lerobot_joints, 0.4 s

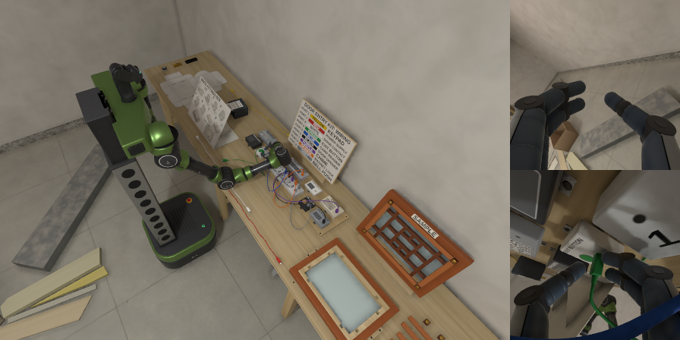R joints 18 35 75 70 -95 152, 640 -205 60, -22 67 -71, -76 -58 -31, 20, tips 0 -20 146, 12 16 146, -12 19 147. L joints 81 23 126 -21 -102 73, 14 767 237, -77 59 -25, 55 42 -72, 22, tips 0 20 145, 12 -20 147, -12 -19 147. Torso joints 478. Base. Camera -29 -1162 1360, 33 52 -79, 85 -53 0
{"right_j1.pos": 17.6, "right_j2.pos": 35.1, "right_j3.pos": 75.0, "right_j4.pos": 70.4, "right_j5.pos": -94.8, "right_j6.pos": 152.0, "right_grip.pos": 16, "right_thumb_x.pos": 0.0, "right_thumb_y.pos": -20.1, "right_thumb_z.pos": 145.6, "right_index_x.pos": 11.5, "right_index_y.pos": 16.1, "right_index_z.pos": 145.6, "right_middle_x.pos": -11.5, "right_middle_y.pos": 18.9, "right_middle_z.pos": 146.7, "left_j1.pos": 80.5, "left_j2.pos": 22.8, "left_j3.pos": 126.3, "left_j4.pos": -20.8, "left_j5.pos": -102.4, "left_j6.pos": 72.6, "left_grip.pos": 18, "left_thumb_x.pos": 0.0, "left_thumb_y.pos": 20.1, "left_thumb_z.pos": 145.3, "left_index_x.pos": 11.5, "left_index_y.pos": -19.6, "left_index_z.pos": 146.6, "left_middle_x.pos": -11.5, "left_middle_y.pos": -18.9, "left_middle_z.pos": 146.6, "t1.pos": 478.2, "forward.pos": 0.0, "left.pos": 0.0, "turn_left.pos": 0.0}

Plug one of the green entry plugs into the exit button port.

{"right_j1.pos": 18.0, "right_j2.pos": 39.9, "right_j3.pos": 76.0, "right_j4.pos": 67.9, "right_j5.pos": -97.3, "right_j6.pos": 155.4, "right_grip.pos": 19, "right_thumb_x.pos": 0.0, "right_thumb_y.pos": -20.4, "right_thumb_z.pos": 145.2, "right_index_x.pos": 11.5, "right_index_y.pos": 21.5, "right_index_z.pos": 147.2, "right_middle_x.pos": -11.5, "right_middle_y.pos": 18.8, "right_middle_z.pos": 146.8, "left_j1.pos": 80.5, "left_j2.pos": 22.8, "left_j3.pos": 126.3, "left_j4.pos": -20.8, "left_j5.pos": -102.4, "left_j6.pos": 72.6, "left_grip.pos": 18, "left_thumb_x.pos": 0.0, "left_thumb_y.pos": 19.5, "left_thumb_z.pos": 145.4, "left_index_x.pos": 11.5, "left_index_y.pos": -20.1, "left_index_z.pos": 147.0, "left_middle_x.pos": -11.5, "left_middle_y.pos": -19.5, "left_middle_z.pos": 146.7, "t1.pos": 478.2, "forward.pos": -0.1, "left.pos": -0.2, "turn_left.pos": 0.0}
